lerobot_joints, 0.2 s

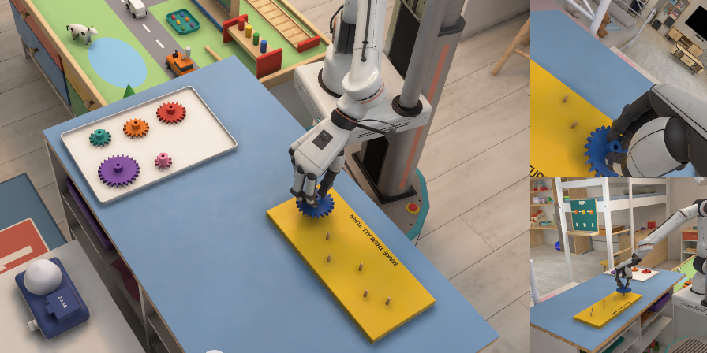R joints -63 -1 124 -55 41 68, 361 430 92, 0 5 -100, 95 30 1, 12, tips 21 51 177, 34 85 178, 8 84 178, -14 61 80, -31 59 72. Torso joints 377. Camera 949 1374 1455, -28 -58 -77, -93 37 5
{"j1.pos": -63.0, "j2.pos": -0.9, "j3.pos": 123.8, "j4.pos": -55.3, "j5.pos": 41.5, "j6.pos": 67.8, "grip.pos": 9, "thumb_x.pos": 21.0, "thumb_y.pos": 50.8, "thumb_z.pos": 176.9, "index_x.pos": 33.9, "index_y.pos": 85.2, "index_z.pos": 178.2, "middle_x.pos": 8.3, "middle_y.pos": 83.8, "middle_z.pos": 177.5, "ring_x.pos": -14.1, "ring_y.pos": 60.7, "ring_z.pos": 79.6, "little_x.pos": -31.1, "little_y.pos": 59.4, "little_z.pos": 71.9, "t1.pos": 376.7}

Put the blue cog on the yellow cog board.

{"j1.pos": -63.1, "j2.pos": -0.1, "j3.pos": 123.1, "j4.pos": -54.4, "j5.pos": 42.3, "j6.pos": 66.2, "grip.pos": 0, "thumb_x.pos": 23.1, "thumb_y.pos": 63.5, "thumb_z.pos": 172.7, "index_x.pos": 32.2, "index_y.pos": 77.3, "index_z.pos": 175.6, "middle_x.pos": 8.1, "middle_y.pos": 78.4, "middle_z.pos": 175.4, "ring_x.pos": -14.3, "ring_y.pos": 61.1, "ring_z.pos": 79.4, "little_x.pos": -30.3, "little_y.pos": 59.0, "little_z.pos": 72.2, "t1.pos": 376.7}
